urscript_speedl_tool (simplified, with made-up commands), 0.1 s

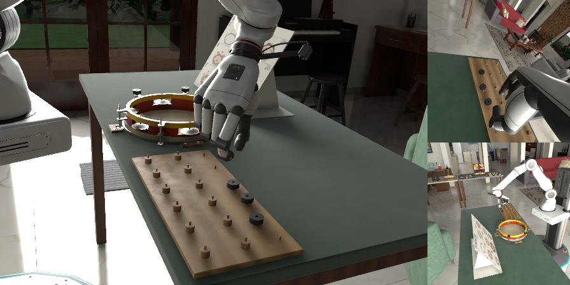R 59 348 784, -1 100 2, -41 1 -91, 18, tips 24 39 155, 24 95 157, 9 62 105, -14 57 94, -30 56 84. Base. Camera 426, 2 38 92, 100 -6 0

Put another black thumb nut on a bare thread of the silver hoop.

speedl(in_tool([0.016, 0.030, 0.115, -0.08, 0.00, -0.06]), a=5)
rq_move(220)
set_thumb([0.000, 0.000, 0.000])
set_index([0.000, 0.000, 0.000])
set_middle([0.000, 0.000, 0.000])
set_ring([0.000, 0.000, 0.000])
set_little([0.000, 0.000, 0.000])
set_base([0.000, 0.000, 0.00])
